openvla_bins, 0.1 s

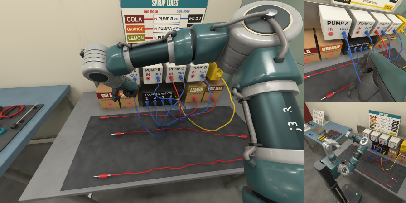R -127 -18 482, -26 66 70, 62 -44 65, 17, tips 17 25 107, 17 69 108, 6 43 74, -10 40 66, -22 39 59. Base. Head -6 41. Camera 567, 0 -75 -66

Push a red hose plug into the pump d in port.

113 129 128 130 117 119 45 128 128 128 128 128 128 128 128 128 128 128 128 128 128 128 128 128 128 128 128
